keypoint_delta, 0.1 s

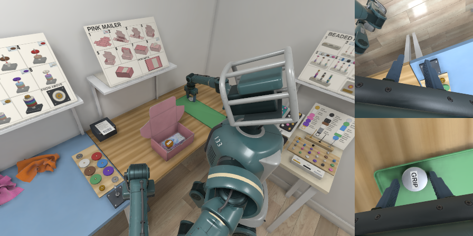R 161 843 1251, 11 99 13, 71 1 -71, 63. L -114 719 328, -8 100 4, -98 -7 -18, 40. Base. Camera 1663, 3 65 76, 100 -5 0

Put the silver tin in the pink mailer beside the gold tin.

R500500500514500486486500514 L500500500
